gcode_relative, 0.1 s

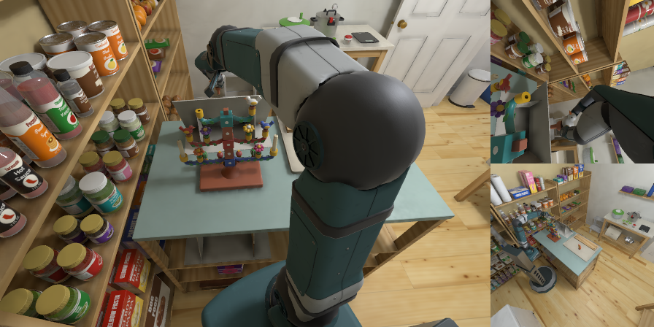R 635 -25 423, 36 -35 -87, 88 43 19, 6, tips 15 31 125, 15 60 126, 7 44 64. Base. Head -23 49. Camera 12 143 776, 61 -26 -75, -39 -92 0

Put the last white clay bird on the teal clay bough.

G91 G1 X-4.4 Y18.1 Z0.3 A0.3 B-0.1 C1.8 S0.0
